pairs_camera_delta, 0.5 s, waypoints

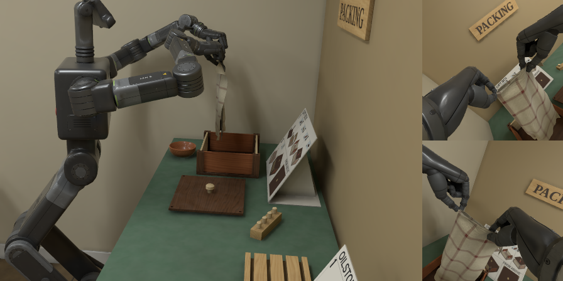R 35 -310 1887, 43 65 62, 85 -53 -3, 0, tips 14 40 125, 18 52 126, 6 46 63, -10 43 56, -22 42 51. L 47 -361 1993, 36 93 4, -79 28 54, 0, tips 12 -41 123, 17 -51 124, 6 -45 63, -10 -43 56, -22 -42 51. Base. Camera 766, 3 -95 -32

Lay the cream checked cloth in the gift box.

R: position x=+0 y=+1 z=-1 thumb thumb_x=+3 thumb_y=+18 thumb_z=-7 index index_x=+2 index_y=-17 index_z=-7 middle middle_x=+0 middle_y=+0 middle_z=+0 ring ring_x=+0 ring_y=+0 ring_z=+0 little little_x=+1 little_y=-1 little_z=+1 | L: position x=+0 y=+0 z=-2 rotation rx=-0.1 ry=+0.0 rz=+0.0 thumb thumb_x=+5 thumb_y=-12 thumb_z=-5 index index_x=+2 index_y=+11 index_z=-5 middle middle_x=+0 middle_y=+0 middle_z=+0 ring ring_x=+0 ring_y=+0 ring_z=+0 little little_x=+1 little_y=+1 little_z=+0 | base forward=+0 left=+0 turn_left=+0.0
